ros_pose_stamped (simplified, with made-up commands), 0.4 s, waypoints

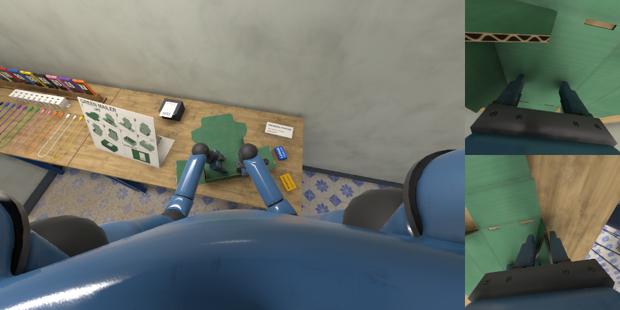R 388 -92 57, 0 0 -100, -100 -10 0, 30. L 451 14 19, 4 -42 -91, 100 9 0, 71. Base. Camera 89 -5 879, 44 -4 -90, -8 -100 0
right_pose: {position: {x: 0.3885, y: -0.0919, z: 0.0565}, orientation: {x: 0.741, y: -0.671, z: -0.002, w: 0.000}}
right_gripper: {position: 0.0301}
left_pose: {position: {x: 0.4513, y: 0.0137, z: 0.0194}, orientation: {x: 0.658, y: 0.721, z: -0.144, w: 0.159}}
left_gripper: {position: 0.0713}
base: {forward: 0.0000, left: 0.0000, turn_left: 0.000}

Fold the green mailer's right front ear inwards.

right_pose: {position: {x: 0.3938, y: -0.0979, z: 0.0916}, orientation: {x: 0.742, y: -0.671, z: -0.002, w: 0.000}}
right_gripper: {position: 0.0300}
left_pose: {position: {x: 0.4516, y: 0.0127, z: 0.0111}, orientation: {x: 0.657, y: 0.723, z: -0.144, w: 0.160}}
left_gripper: {position: 0.0720}
base: {forward: 0.0000, left: 0.0002, turn_left: 0.000}
